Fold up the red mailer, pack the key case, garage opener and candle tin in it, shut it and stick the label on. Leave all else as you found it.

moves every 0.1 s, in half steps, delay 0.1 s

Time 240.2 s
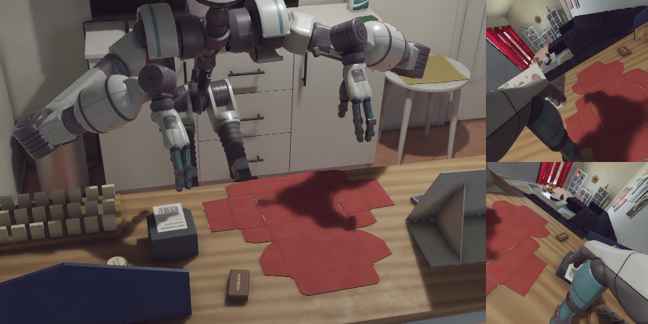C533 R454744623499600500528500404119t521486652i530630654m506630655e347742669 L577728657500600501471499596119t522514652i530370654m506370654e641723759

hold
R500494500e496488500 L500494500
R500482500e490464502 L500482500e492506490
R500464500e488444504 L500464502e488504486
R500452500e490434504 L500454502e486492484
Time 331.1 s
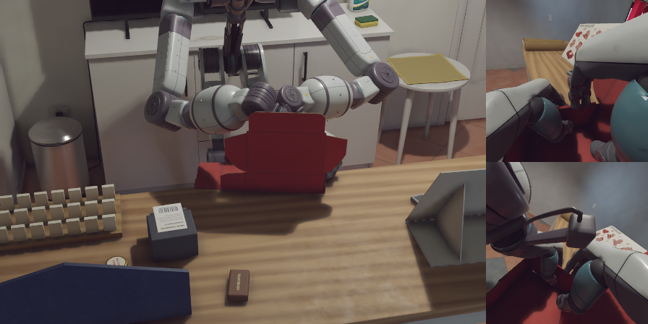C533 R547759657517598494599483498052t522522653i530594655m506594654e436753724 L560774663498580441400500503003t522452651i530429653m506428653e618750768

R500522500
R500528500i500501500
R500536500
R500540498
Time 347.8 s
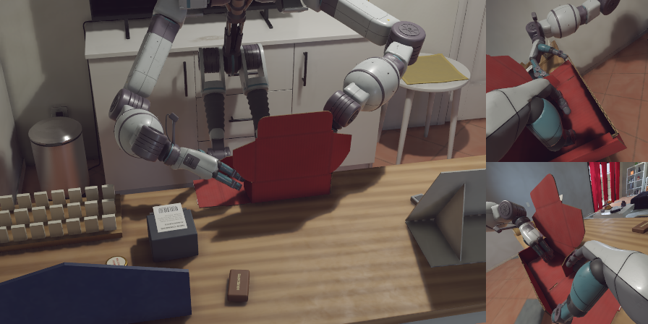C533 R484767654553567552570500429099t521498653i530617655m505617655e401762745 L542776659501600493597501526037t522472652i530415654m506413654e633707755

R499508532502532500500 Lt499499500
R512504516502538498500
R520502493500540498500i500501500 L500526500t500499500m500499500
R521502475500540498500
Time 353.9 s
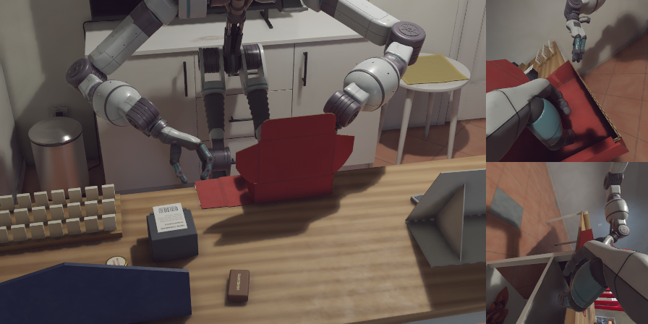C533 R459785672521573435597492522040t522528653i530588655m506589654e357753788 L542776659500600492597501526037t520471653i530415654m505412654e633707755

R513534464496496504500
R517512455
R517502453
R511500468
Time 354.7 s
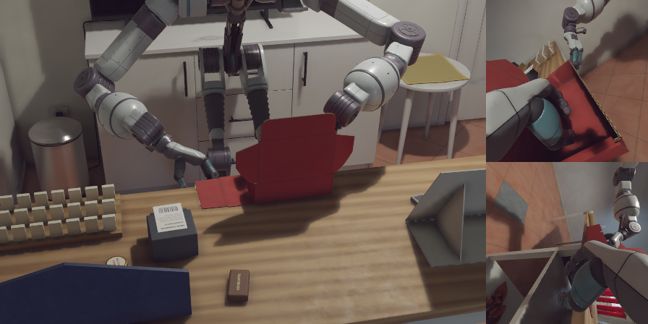C533 R463791662521571433597495525041t522527653i530588655m506589654e365758781 L542776659500600492597501526037t520471653i530415654m505412654e633707755

hold
R496484496
R492462496
R492440494502498496500e488484490
R494428492502494492500e492484486 Le502508504
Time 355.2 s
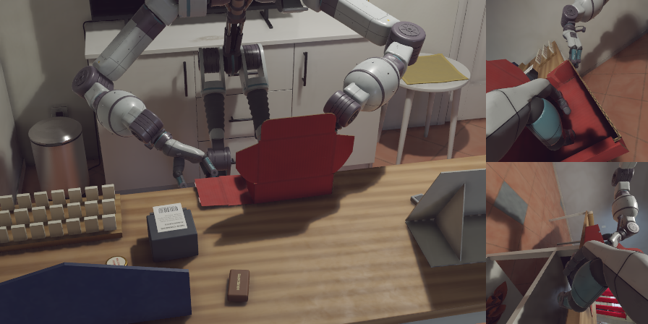C533 R462787662521572433597495525041t522527653i530588655m506589654e363756780 L542776659500600493597501526037t520471653i530415654m505412654e633707755

R500426490504486484500
R506428488505478478500
R518434489507472472500
R528440489507470468500
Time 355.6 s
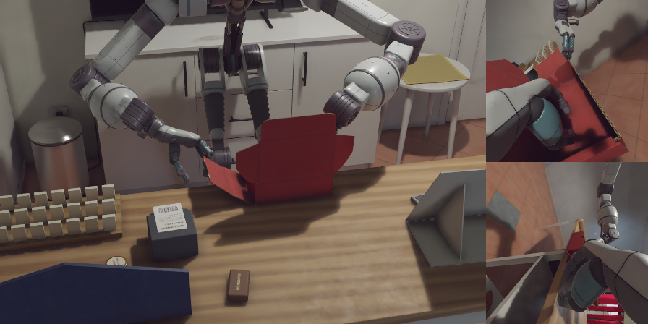C533 R462771662534570438593485534041t522527653i530588655m506589654e363754776 L542776659500600492597502526037t520471653i530415654m505412654e634707755

R536450491507472470500
R536460493507478476500
R524478495506486488500
R510494496
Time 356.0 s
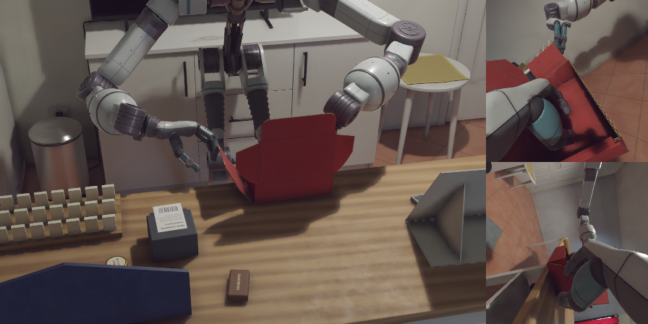C533 R470760661559564450580466550041t522527653i530588655m506588654e371758769 L542776659500600493597501526037t520471653i530415654m505412654e634707755

hold
hold
R522490493508496496500
R546478491518492493500m499501501
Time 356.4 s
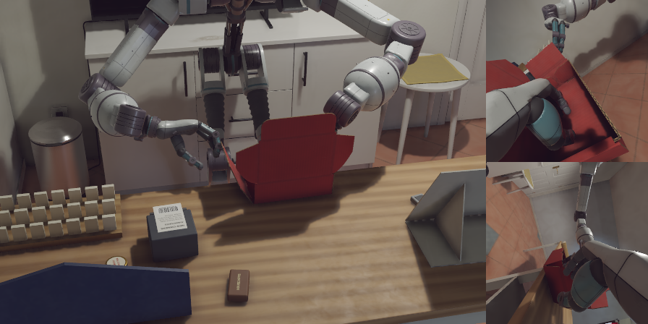C533 R471759661561563452578464551041t522527653i530588655m506588654e373758767 L542776659500600492597501526037t520471653i530415654m505412654e634707755

R568474482528490493500
R581480476536490493500
R589488469540492497500m500501500
R589498469544496503500
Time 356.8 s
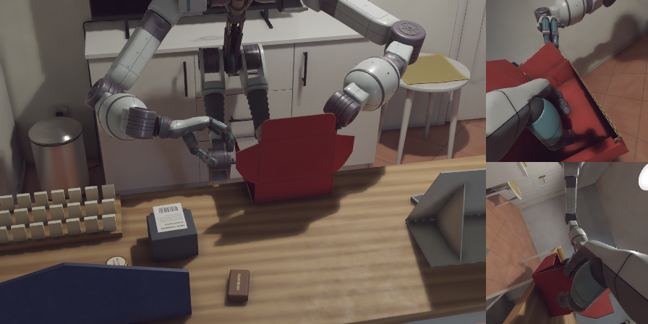C533 R483754659567567468572451548041t522527653i530588655m505589655e382758755 L542776659500600492597501526037t520471653i530415654m505412654e634707755

R577510472544498507500e556482434
R561522474540500507500
R536520483524502505500i500504500
Rm501499499
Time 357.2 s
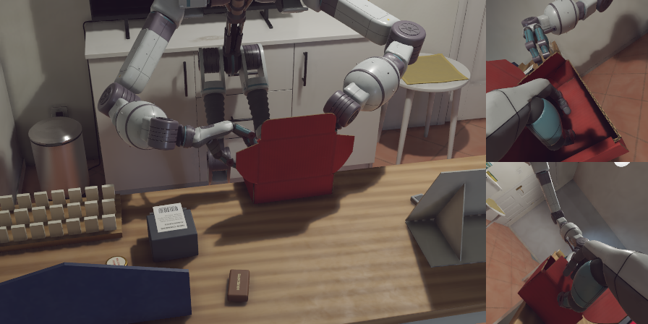C533 R499755655565576493573440533040t522527653i530586654m505589655e395755741 L542776659501600492597501526037t520471653i530415654m505412654e634707755

R502506496
R500506498500500500500i500503501
hold
hold
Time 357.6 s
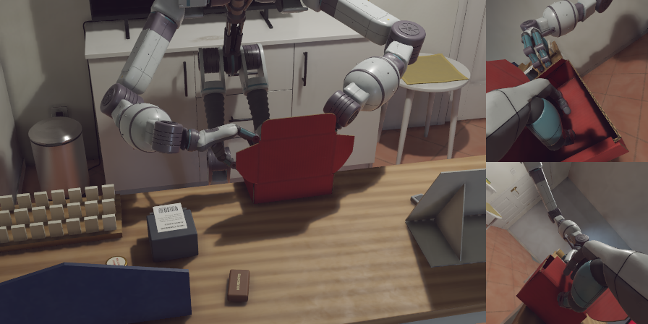C533 R501756655564576495574440530041t522527653i530588654m506588654e397755739 L542776659500600492597501526037t520471653i530414654m505412654e634707755

hold
R508514502i500502500
R514524506502500504500
R516524506501504518500i500501500
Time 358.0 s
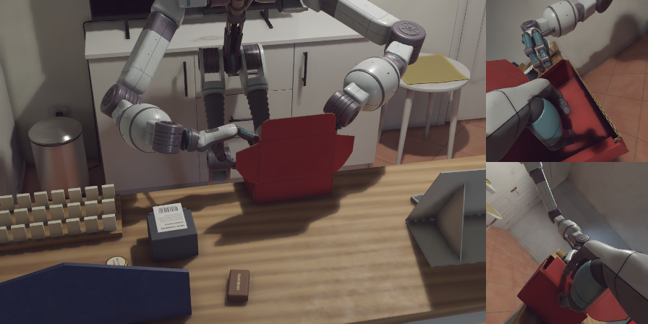C533 R501757655564577495574440530041t522527653i530590655m506588654e397756740 L542776659500600492597501526037t520471653i530414654m505412654e634707755

R516516504495508532500
R516510500491508540500
R516512500491508542500i500499500
R516514498491510542500
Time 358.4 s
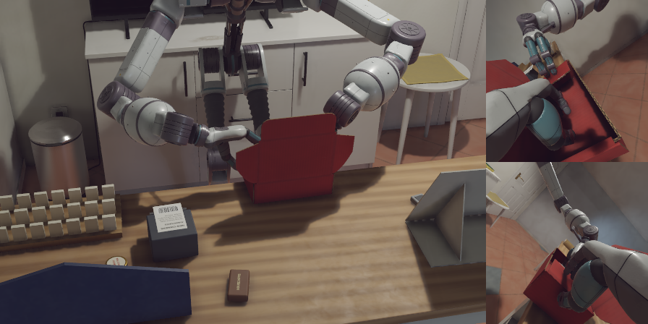C533 R503760656548587491585456528042t521527653i530590655m506588654e395751737 L542776659500600492597501526037t520471653i530414654m505412654e634707755

R516516498491510542500
R514518498491510544500i500498500
R512524498491510544500
R512530496491510542500t500501500
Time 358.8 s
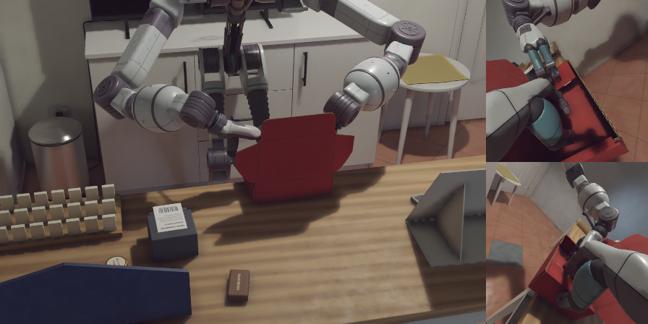C533 R505763656518597482596487523042t521526653i530590655m506588654e395742730 L542776659500600492597502526037t520471653i530414654m505412654e634707755

R512534496493508538500
R508524496497504524500t500502500
hold
hold
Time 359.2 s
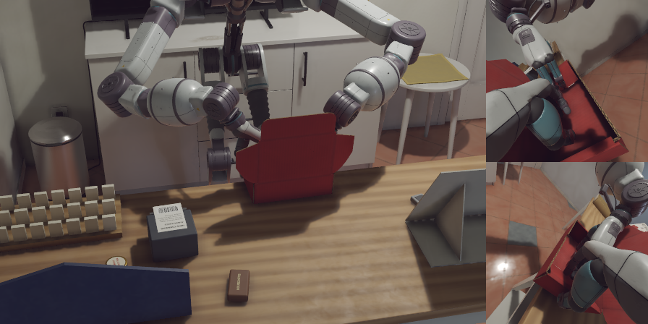C533 R505769656491597477598514518042t521526653i530589655m506588654e400738724 L542776659500600492597502526037t520471653i530414654m505412654e634707755

Rt500503500
Rt500502500m500499501
R498508496500500498500t500501500m500496501
R496512496m500495500
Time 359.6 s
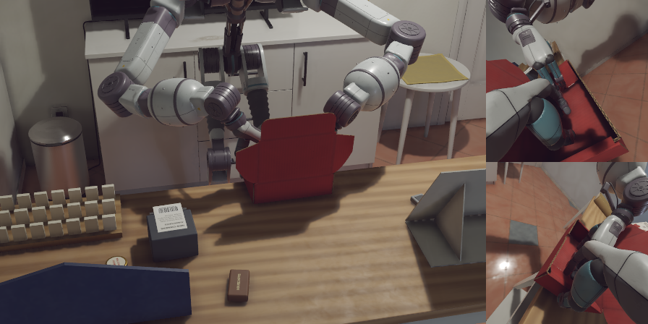C533 R505769656491597477598514518042t521526654i530589655m506588655e400738724 L542776659500600492597502526037t520471653i530414654m505412654e634707755

R494514496t501507499i500496499m500498499
R492514494502500498500t501508499
R492514494502500496500e488500506
R492514496t500505499i500496500m500498500
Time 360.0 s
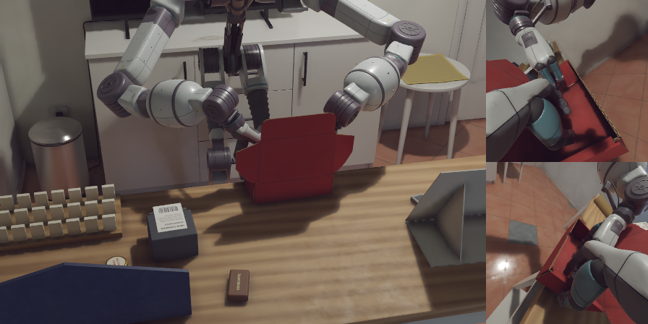C533 R504771655492597477598512517035t522531653i530587654m506585654e398738725 L542776659500600492597502526037t520471653i530414654m505412654e634707755

R494512496500498496500t500505499i500495500
R496510496t500504499m500498500
R496510496502498496500t500505499i500496499m500498499
R496508496t500505499i500496499m500497499
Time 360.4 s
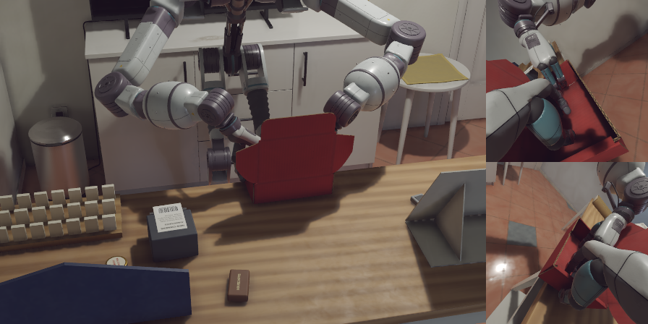C533 R503772655495597477598509518027t522535652i530583654m506583654e397739727 L542776659500600492597502526037t520471653i530414654m505412654e634707755

R496508496502500496500t500506499i500496499
R496508496502500496500i500495499m500498500
R496510496502498496500t501506499i500494499m500498500
R496510496t501507499i500493499m500497500
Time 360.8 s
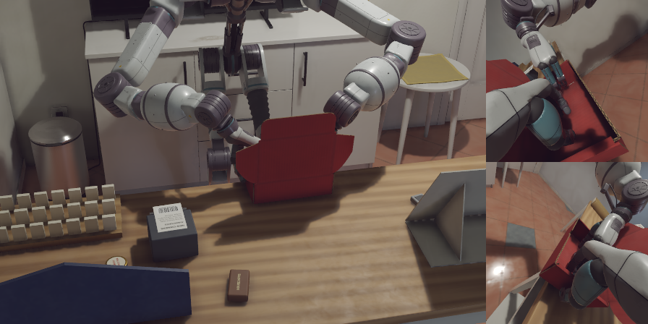C533 R502772655498598478598506519024t521538652i530582654m506582653e396740727 L542776659500600492597502526037t520471653i530414654m505412654e634707755

R494512496502500496500t501508498i500492498m500496499
R494512496502500496500t501508498i500491498
R492514496502498496500t501510498i500490498m500495499
R492514496t502510498i500490498
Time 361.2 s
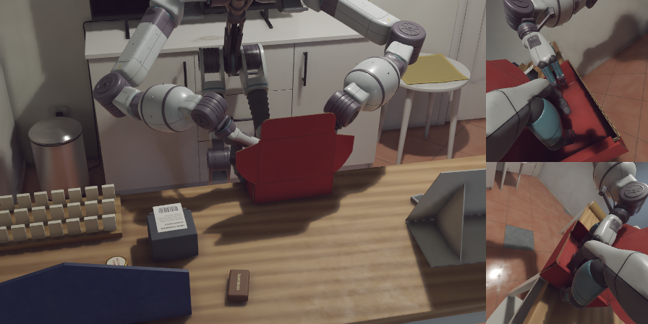C533 R502773655501598479598503519021t521539652i530582654m506581654e395740729 L542776659500600492597502526037t520470653i530414654m505412654e634707755

R492516496502498498500t502510497i500489497
R492518494502500496500t502510497i500488497m500494498
R492518494502500498500t502511497i500487497m500493498
R494516496t502512497
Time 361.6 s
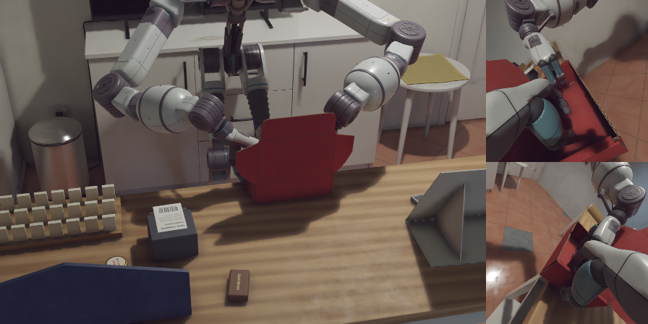C533 R502773655505598479598499520020t521541651i529582654m506581654e394741730 L542776659500600492597502526037t520470653i530414654m505412654e634707755

Ri500486496m501493497
Rt502513496i500485496m501492497
hold
Rt503515495i500484495
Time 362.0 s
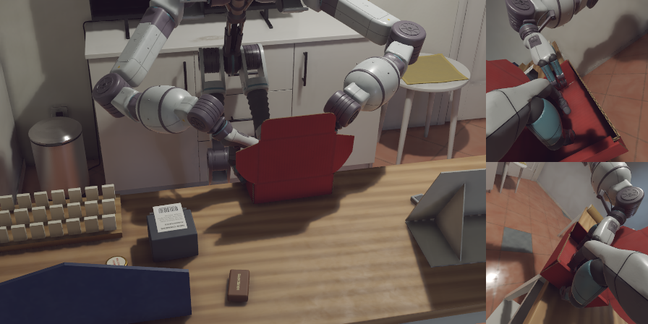C533 R502773655505598479598499521019t521541651i529582654m506581654e394741730 L542776659500600492597502526037t520470653i530414654m505412654e634707755

hold
Rt503516495i500483495m500491497
hold
Rt503518494i500482494
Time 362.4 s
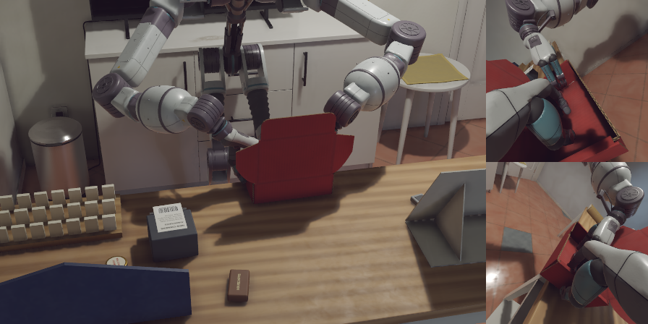C533 R502773655505598479598499521019t521542651i529581654m506580654e394741730 L542776659500600492597502526037t520470653i530414654m505412654e634707755

hold
Rt503519493i500481494m501490496
Rt503520493
hold
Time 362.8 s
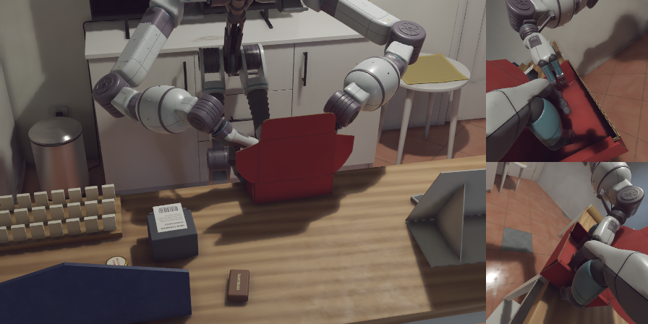C533 R501773655505598479598499521015t522543651i530579653m506578653e394741730 L542776659500600492597502526037t520470653i530414654m505412654e634707755

Rt504521493i500482494m500491497
Rt504521492m500491497
Rt504522492i499484494
Rt504521493i499486495m500494499
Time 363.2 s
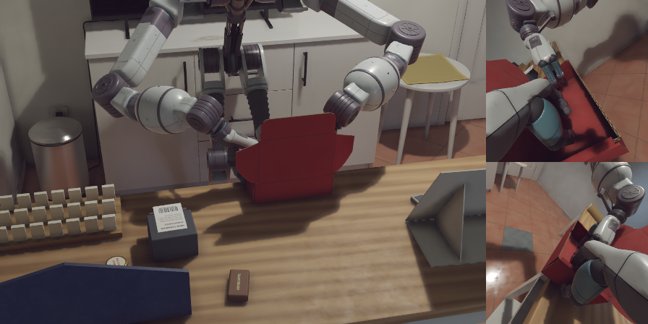C533 R500773655505598479598500520004t522548649i530572652m506572651e394741730 L542776659500600492597502526037t520471653i530414654m505412654e634707755

Rt504522492i500485495
Rt505524491i500483494m500492498
Rt505525490i500482493m500491497
hold
L502524500
L504510498t502502500i500496500m500498500
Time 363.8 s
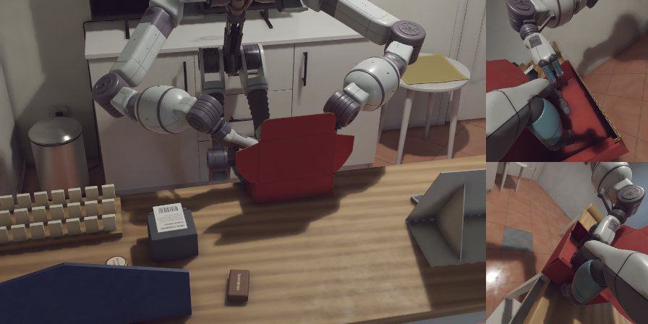C533 R500773655505598479598500520003t521548650i530571653m505572653e394741730 L542776659500600492597502526037t520471653i530414654m505412654e634707755

Rm501491496 L504490498t502505501i500494501m500496501
L506468496t502508501i500493501m500495501
L508446496498500504500i500495500m500496500
L512432500498504506500t500503500e514472506
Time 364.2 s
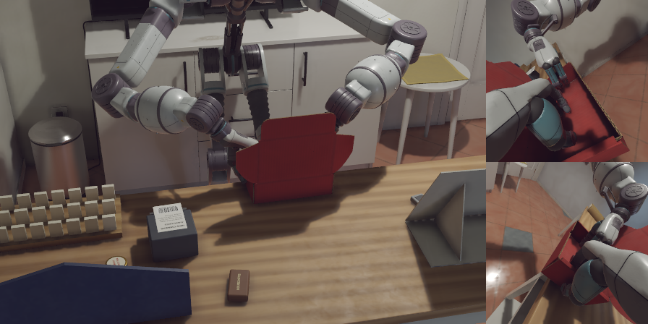C533 R500773655505598479598500521003t522548650i530571653m506571652e393741730 L543771659499600492597503525048t522476653i530407655m505407655e634706756

L514422502500506506500e516468508
L512424498500506508500e510474504
R504514496 L506438490500506508500e502484498
R507512480500502500500m501490495 L495458478500504506500
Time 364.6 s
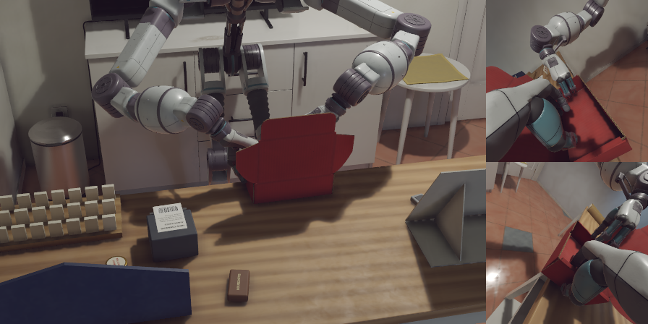C533 R500773655505598479598500521003t522548650i530571653m506571652e394741730 L545755659494599491597508522051t522478653i530406655m505406654e637700757

R509510460500504500500 L485478466502504504500
R512510440500508500500 L477490455502504504500
R514510430500508502500 L470496449500504502500
R514512432500508502500 L468496447500504502500
